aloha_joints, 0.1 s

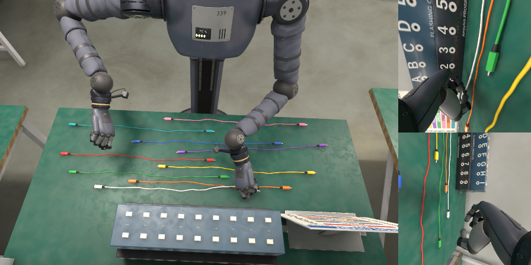R joints -46 61 10 133 0 -40 6, 391 -396 934, 43 -54 -72, 78 63 0, 9, tips 17 29 106, 18 64 107, 6 43 74, -10 40 66, -21 39 60. L joints 11 17 -44 96 -32 -74 17, 512 180 817, 21 66 -73, -95 31 0, 2, tips 18 -35 106, 18 -58 108, 6 -45 62, -10 -43 56, -22 -42 50. Torso joints 786. Base. Camera 791 -37 1760, -49 1 -87, -2 100 2
[0.197, 0.290, -0.771, 1.674, -0.561, -1.294, 0.303, 0.02, 0.018, -0.035, 0.106, 0.018, -0.058, 0.108, 0.006, -0.045, 0.062, -0.010, -0.043, 0.056, -0.022, -0.042, 0.050, -0.795, 1.060, 0.179, 2.317, -0.008, -0.706, 0.104, 0.10, 0.017, 0.029, 0.106, 0.018, 0.064, 0.107, 0.006, 0.043, 0.074, -0.010, 0.040, 0.066, -0.021, 0.039, 0.060, 0.786, 0.000, 0.000, 0.000]

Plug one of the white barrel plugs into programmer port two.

[0.178, 0.385, -0.790, 1.771, -0.479, -1.203, 0.219, 0.00, 0.019, -0.045, 0.100, 0.020, -0.048, 0.102, 0.006, -0.046, 0.061, -0.010, -0.043, 0.056, -0.021, -0.042, 0.050, -0.795, 1.059, 0.178, 2.317, -0.009, -0.705, 0.104, 0.10, 0.017, 0.030, 0.106, 0.018, 0.064, 0.107, 0.006, 0.043, 0.074, -0.010, 0.040, 0.066, -0.021, 0.039, 0.060, 0.786, 0.000, 0.000, 0.000]
